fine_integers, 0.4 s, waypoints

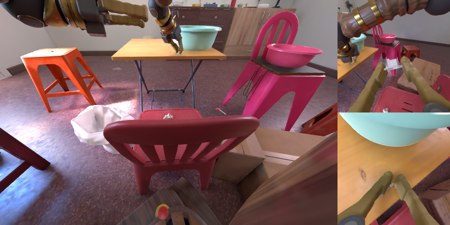R 649 -482 535, 12 -63 -76, -98 -18 0, 7. L 491 -210 662, -27 -96 -9, -92 23 31, 29. Camera 150 -50 663, 61 -46 -65, -59 -81 1
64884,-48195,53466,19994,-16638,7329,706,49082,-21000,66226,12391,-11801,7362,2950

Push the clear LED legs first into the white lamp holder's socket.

64726,-48124,52857,20001,-16636,7332,853,49162,-20942,66256,12411,-11781,7353,0
